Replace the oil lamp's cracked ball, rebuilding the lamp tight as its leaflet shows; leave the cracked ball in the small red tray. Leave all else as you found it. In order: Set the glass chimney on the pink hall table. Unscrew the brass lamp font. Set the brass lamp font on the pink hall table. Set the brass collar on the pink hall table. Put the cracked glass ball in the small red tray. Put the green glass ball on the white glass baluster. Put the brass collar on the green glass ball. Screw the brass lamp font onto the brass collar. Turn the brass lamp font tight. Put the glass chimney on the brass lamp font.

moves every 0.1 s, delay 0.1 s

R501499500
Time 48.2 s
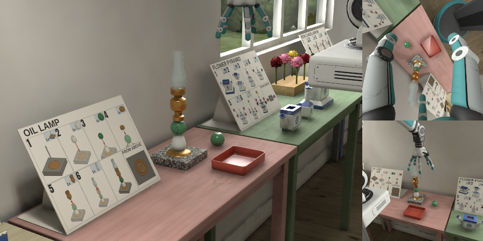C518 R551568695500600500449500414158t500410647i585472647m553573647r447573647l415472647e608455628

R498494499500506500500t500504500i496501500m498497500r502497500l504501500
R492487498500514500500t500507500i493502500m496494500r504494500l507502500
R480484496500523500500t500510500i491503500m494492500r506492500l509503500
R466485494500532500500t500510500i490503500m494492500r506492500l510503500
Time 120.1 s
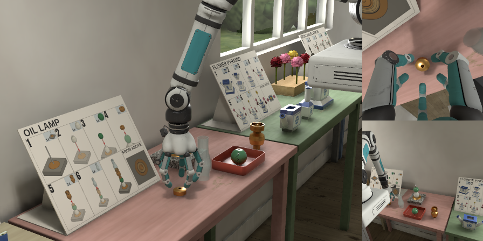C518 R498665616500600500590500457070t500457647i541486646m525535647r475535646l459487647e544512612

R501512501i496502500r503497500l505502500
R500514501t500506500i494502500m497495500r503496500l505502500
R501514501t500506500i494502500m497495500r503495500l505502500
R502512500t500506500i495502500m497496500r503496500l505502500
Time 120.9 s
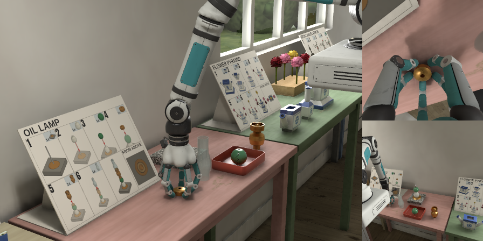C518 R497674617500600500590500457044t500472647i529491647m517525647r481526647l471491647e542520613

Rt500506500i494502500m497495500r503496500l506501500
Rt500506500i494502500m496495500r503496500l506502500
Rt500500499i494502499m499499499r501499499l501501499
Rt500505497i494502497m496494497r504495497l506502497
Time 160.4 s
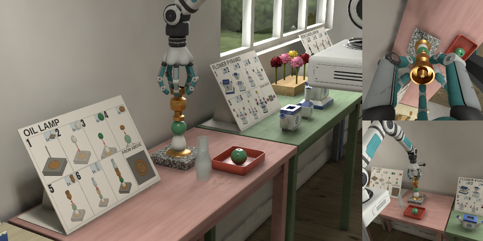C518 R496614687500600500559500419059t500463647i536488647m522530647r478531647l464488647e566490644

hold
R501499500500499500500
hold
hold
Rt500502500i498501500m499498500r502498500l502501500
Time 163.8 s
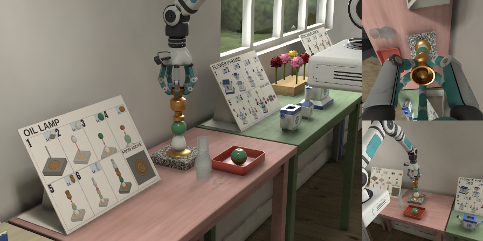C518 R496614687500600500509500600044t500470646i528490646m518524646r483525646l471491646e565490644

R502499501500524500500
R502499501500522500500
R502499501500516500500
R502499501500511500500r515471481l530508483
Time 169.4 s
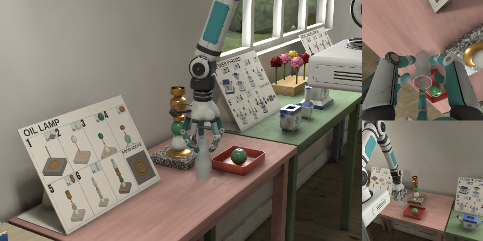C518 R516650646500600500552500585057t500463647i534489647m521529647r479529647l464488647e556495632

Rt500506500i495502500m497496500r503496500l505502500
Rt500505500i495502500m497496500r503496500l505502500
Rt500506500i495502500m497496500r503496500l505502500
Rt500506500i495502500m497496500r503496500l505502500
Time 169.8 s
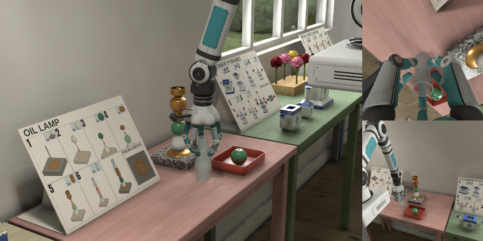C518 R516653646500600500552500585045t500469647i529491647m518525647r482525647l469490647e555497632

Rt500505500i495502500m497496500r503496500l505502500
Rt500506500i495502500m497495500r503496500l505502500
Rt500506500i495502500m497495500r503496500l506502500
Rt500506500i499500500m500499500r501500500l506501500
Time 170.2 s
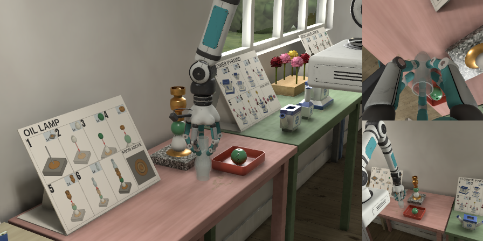C518 R516653646500600500552500585035t500475647i524493647m515521647r485521647l474492647e555497632

Rt500502499i497501499m498497499r502498499l502500499
Rt500508495i488503494m493490494r507490494l510503494
Rt500513492i480506489m487482489r512483489l518506490
Rt500517490i476508486m485479485r515479486l522507487
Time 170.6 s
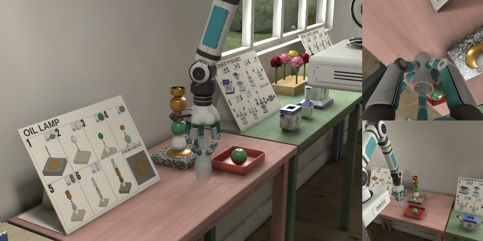C518 R516653646500600500552500585031t500478647i521493647m514519647r486520647l477493646e555497632

Rt500516491i478508486r514480487
Ri478508487m486480486
R502497500
R502487501
R501475501
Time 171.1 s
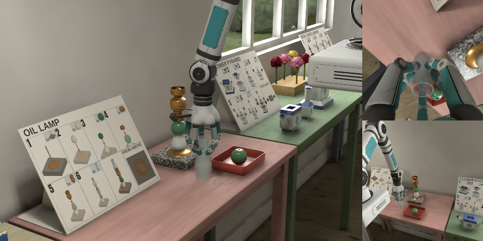C518 R516652646500600500552500585029t500479646i520493646m513519647r486519646l478493646e555497632

R500461502
R499451504500501500500
R498446507500502500500
R497446510500502499500l520508488
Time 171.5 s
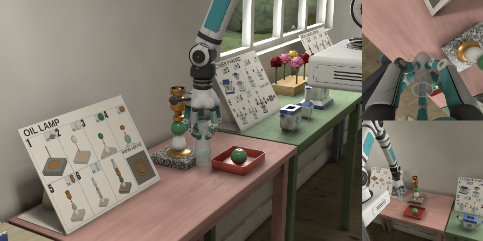C518 R515637647499600500553500585029t500479646i520493646m513519647r486519646l478493646e562485630

R495447513500502499500
R493448516500502500500
R492449519500503500500
R491450522500503500500
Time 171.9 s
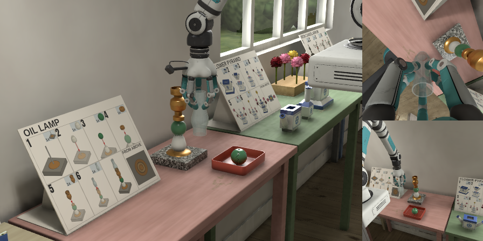C518 R513614652499600500555500583029t500479646i520493646m513519647r486519646l478493646e574473627

R489452526500503500500t500515492i479509487m487479486l520508488
R488455528500503499500
R487458532500504499500
R485461535500504500500
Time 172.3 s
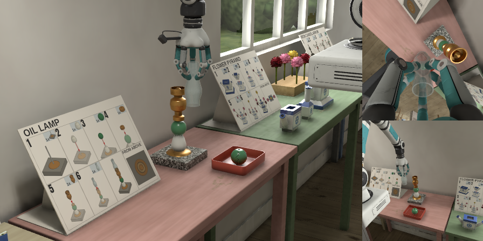C518 R508593663500600500559500580029t500479646i521493646m513519647r486519646l478493646e580468628

R483466538500505500500
R482474540500505500500
R484491536500505500500
R489507527500505500500
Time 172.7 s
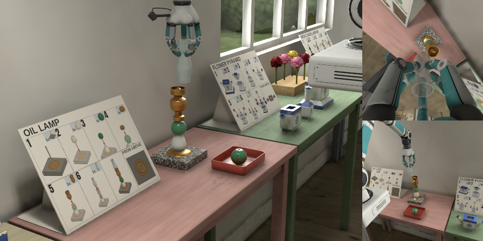C518 R500579679500600500565500576029t500479646i521493646m513519647r486519646l478493646e579471633

R495516515
R499517505
R501511500
R502504499
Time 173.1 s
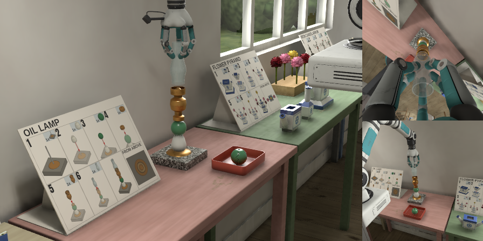C518 R496584687501600500568500573029t500479646i521493646m513519647r486519646l478493646e574477638

hold
Ri479510487r513479487l520509488
hold
hold
R502499500501500502500
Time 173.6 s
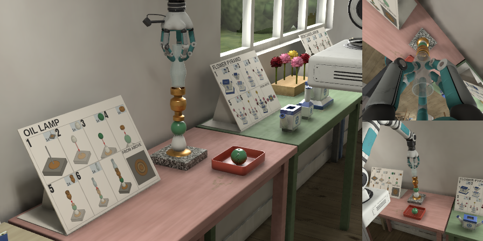C518 R496586687500600500568500573029t500479646i521494646m513519647r486519646l478493646e574478639

R504500499502500504500
R506500498503500506500
R507500497504500506500
R507500497504501505500
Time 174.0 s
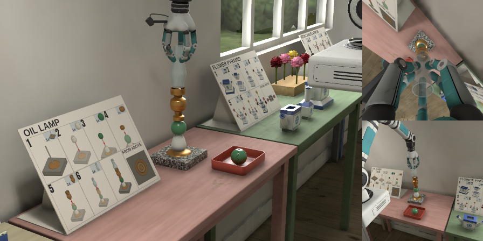C518 R497586686494600503568502573029t500479646i521494646m513519647r486519646l478493646e576475637

R505502498503500504500
R504502499502500503500
R504501499
R504499498500500501500
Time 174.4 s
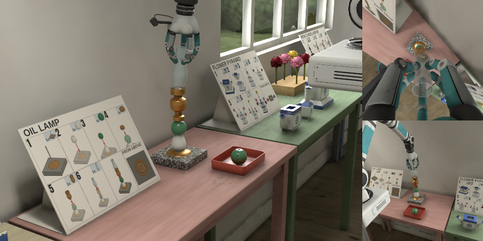C518 R498587685489599507568502573029t500479646i521494646m513519647r486519646l478493646e579471635

R504499498
R504500499
R503501500
R501502501499500499500
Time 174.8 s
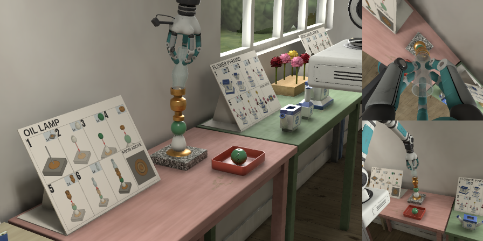C518 R499588685488599507568503573029t500479646i521494646m513519647r486519647l478493646e580471635

R499503501498500497500i480511487r513479486l519510488
R498503502498500496500
R498502502498500496500
R498502502497500497500
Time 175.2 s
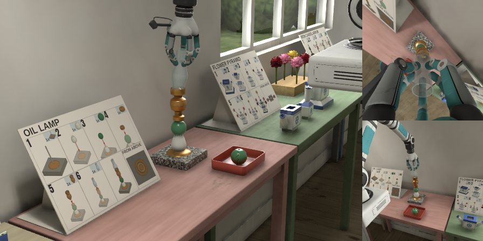C518 R498589685491599506568502573029t500479646i521494646m513519647r486519647l478493646e578473636

R498502503497500497500
R498503503498500496500
R497503503498500496500
R497503502498500497500
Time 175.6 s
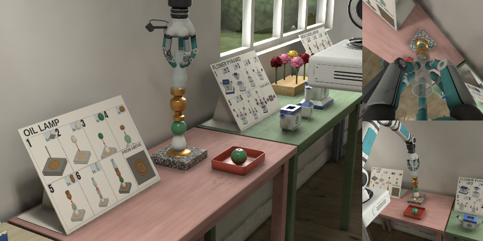C518 R497591686498600502568500573029t500479646i521494646m513519647r486519647l478493646e574477638

hold
R501500501499500499500
hold
hold
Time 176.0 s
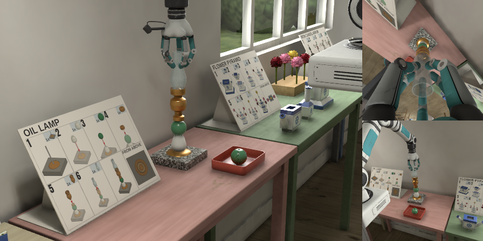C518 R496591687500600500568500573029t500479646i521494646m513519647r486519646l478493646e572480640

Rt500514493i480509488m488479486r513480487l518509489
R502500500500500501500t500507497i490505495m494490495r506490495l509505496
Rt500499500i500501500m500500501r500499500l501500500
R501499500500499500500i501500500m500501500r500501500l499500500
hold
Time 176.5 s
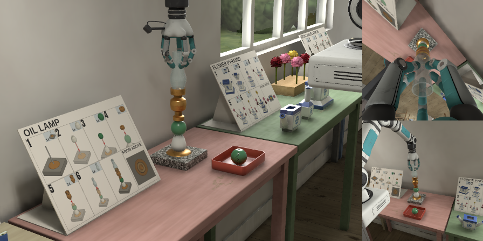C518 R496591687500600500568500573031t500478647i521494647m514520647r485520647l477493647e572480640

Rt500500499i500500499m500500499r500500499
R502499501500499501500t500499499i501500499m501501499r499501499l499500499
Rt500494500i506498500m504504500r497504500l495499500
R502497500t500490500i511497500m506507499r494508500l490497500
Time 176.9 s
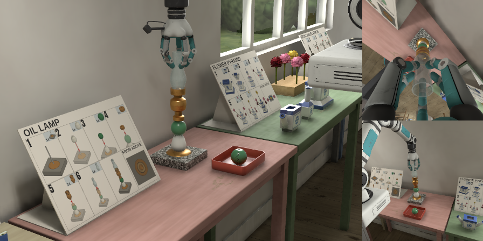C518 R496591687500600500567500574034t500476646i523493646m514521647r484521646l476493646e572480640

R501487500t500488501i512496500m507508500r493509500l488496500
R501475500t500488500i511496500m507509500r493509500l489496500
R502464500t500489500i510496500m507509500r494509500l489496500
R504460499t500489500i511496500m507509500r494509500l489496500
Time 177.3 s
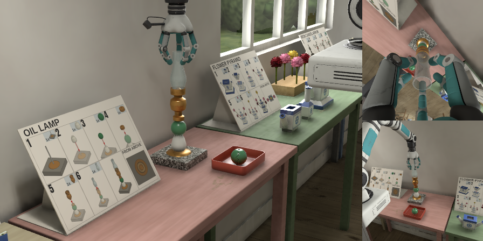C518 R496586687499600500567500574057t500464647i534489646m521529646r478530646l465489646e574478639

R512465494t500489500i511496500m507509500r493509500l489496500
R522474487t500489500i512496500m507509500r493510500l489496500
R533483480t500489500i511496500m507510500r493510500l489496500
R540489475t500492500i509497500r495507500
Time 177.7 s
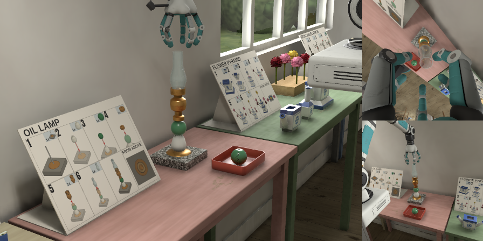C518 R500572684499600500567500574083t500450646i547485646m529539647r471540647l452485646e581470634

R543493474l496499500
R541496475t500498500r499501500
R532498481
R521499487
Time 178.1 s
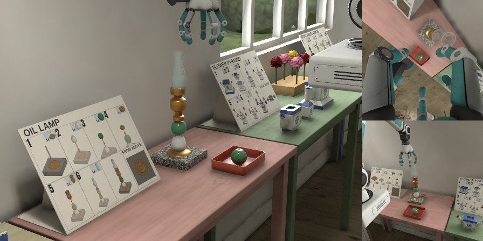C518 R516569674499600500567501574099t500443646i555482646m533546647r466547647l445482646e595459625

R511499494
hold
hold
hold
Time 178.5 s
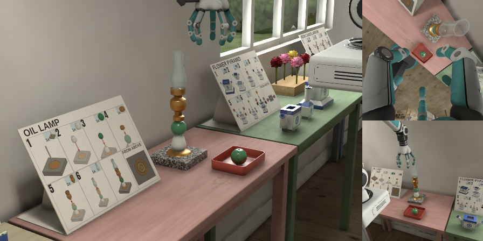C518 R523568670499600500567500574099t500442647i555482646m534547646r466547647l445482646e600457622

hold
R502499500
hold
hold
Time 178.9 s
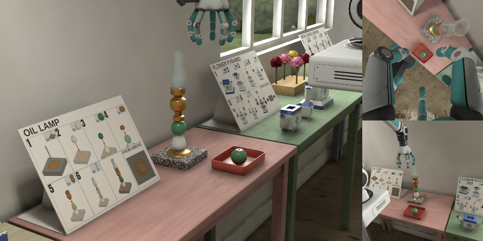C518 R523568670500600500567500574099t500442647i555482646m534547646r466547647l445482646e600457622

hold
hold
hold
hold
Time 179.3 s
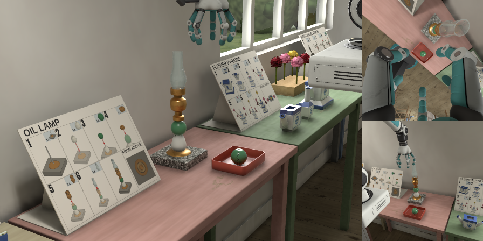C518 R523568670500600500567500574099t500442647i555482646m534547646r466547647l445482646e600457623

done
